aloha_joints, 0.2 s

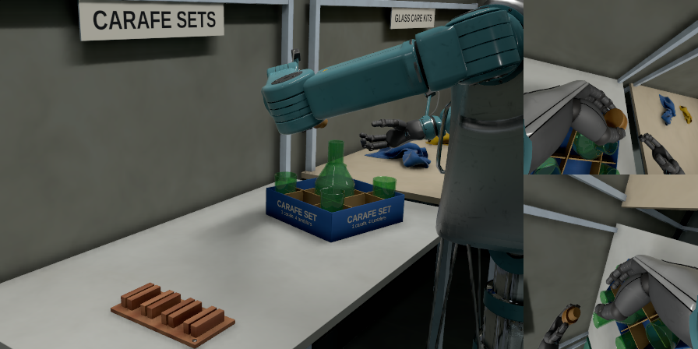R joints -2 69 -25 114 45 2 146, 466 -264 209, 50 85 18, 66 -24 -71, 44, tips 15 17 124, 21 76 125, 4 77 125. L joints 73 16 -75 77 83 -42 90, 543 -107 257, -27 -91 -32, -83 4 56, 35, tips 15 -21 124, 21 -71 125, 3 -71 125. Torso joints 381. Base. Camera -238 1151 506, 58 -77 -26, -80 -60 1
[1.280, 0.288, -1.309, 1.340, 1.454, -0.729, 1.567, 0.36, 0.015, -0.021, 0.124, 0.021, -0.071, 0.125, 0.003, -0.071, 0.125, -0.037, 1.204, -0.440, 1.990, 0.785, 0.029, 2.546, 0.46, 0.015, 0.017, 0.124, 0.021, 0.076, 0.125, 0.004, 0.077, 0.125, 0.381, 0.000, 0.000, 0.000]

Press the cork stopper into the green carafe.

[1.353, 0.274, -1.375, 1.402, 1.316, -0.789, 1.657, 0.21, 0.018, -0.051, 0.115, 0.020, -0.051, 0.119, 0.004, -0.062, 0.123, -0.190, 1.317, -0.422, 1.932, 0.807, 0.241, 2.553, 0.46, 0.015, 0.017, 0.124, 0.021, 0.075, 0.125, 0.004, 0.077, 0.125, 0.381, 0.000, 0.000, 0.000]
